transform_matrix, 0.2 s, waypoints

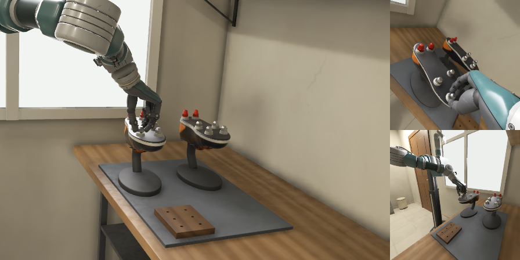R 413 -278 204, -1 0 -100, 100 -5 -1, 14, tips 15 32 125, 24 61 125, 6 62 125, -10 40 66, -21 39 59. Base. Camera -385 -1273 533, 69 68 -25, 72 -69 10
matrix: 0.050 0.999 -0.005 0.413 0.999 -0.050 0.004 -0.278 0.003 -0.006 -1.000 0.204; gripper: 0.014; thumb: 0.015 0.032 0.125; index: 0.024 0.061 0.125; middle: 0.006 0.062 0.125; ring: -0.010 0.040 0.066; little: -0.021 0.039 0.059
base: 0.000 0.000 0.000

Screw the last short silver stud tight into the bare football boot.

matrix: 0.357 0.934 -0.005 0.413 0.934 -0.357 0.006 -0.278 0.004 -0.007 -1.000 0.203; gripper: 0.000; thumb: 0.017 0.046 0.121; index: 0.023 0.057 0.124; middle: 0.005 0.056 0.122; ring: -0.010 0.040 0.063; little: -0.021 0.039 0.056
